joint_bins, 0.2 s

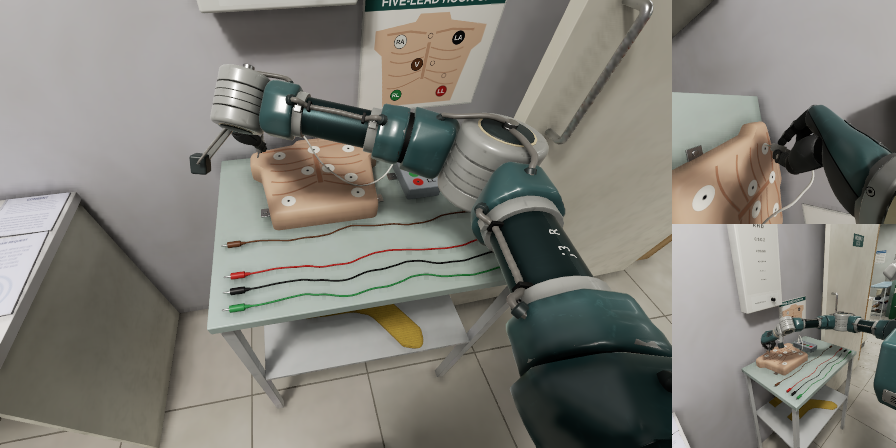R joints 85 17 -82 86 40 -72 25, 677 50 149, 37 -34 -86, 77 63 8, 1, tips 16 35 124, 16 57 126, 7 45 65, -10 42 57, -22 41 52. Torso joints 612. Base. Head -10 50. Camera 130 -15 529, 63 -11 -77, -17 -99 0

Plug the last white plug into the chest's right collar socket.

131 120 110 107 109 141 106 0 128 129 127 129 127 128 128 128 128 128 128 128 128 128 128 128 128 128 128 128 128
